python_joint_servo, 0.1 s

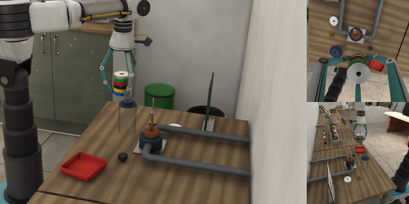R joints 101 42 -95 99 -83 91 -19, 503 -128 225, 0 0 -100, -26 -96 0, 48, tips 0 -29 199, 27 16 199, -26 16 199. Torso joints 389. Base. Camera 918 -1272 739, -23 88 -41, 96 28 5
arm.servo_j([1.766, 0.740, -1.655, 1.721, -1.444, 1.583, -0.327])
arm.gripper.move(0.048)
arm.move_thumb(0.000, -0.029, 0.199)
arm.move_index(0.027, 0.016, 0.199)
arm.move_middle(-0.026, 0.016, 0.199)
torso.move(0.389)
base.move(0.000, 0.000, 0.000)

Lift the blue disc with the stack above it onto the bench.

arm.servo_j([1.688, 0.777, -1.687, 1.792, -1.514, 1.509, -0.294])
arm.gripper.move(0.034)
arm.move_thumb(0.000, -0.011, 0.194)
arm.move_index(0.002, 0.001, 0.192)
arm.move_middle(-0.001, 0.001, 0.191)
